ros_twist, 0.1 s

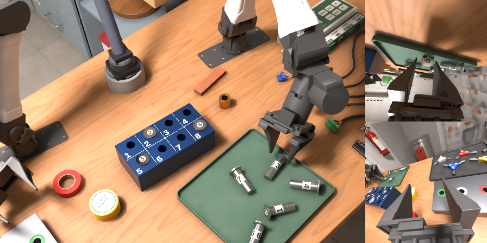R 283 -348 127, 89 40 -20, 37 -91 -18, 75. L 419 176 30, 23 -60 -77, 93 36 0, 42. Camera 836 -254 907, -55 27 -79, 51 86 -7

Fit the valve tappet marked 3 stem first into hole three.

right_twist: {linear: {x: 0.000, y: 0.000, z: 0.000}, angular: {x: 0.00, y: 0.00, z: 0.00}}
right_gripper: {position: 0.075}
left_twist: {linear: {x: 0.013, y: -0.002, z: -0.008}, angular: {x: 0.00, y: -0.06, z: 0.01}}
left_gripper: {position: 0.039}
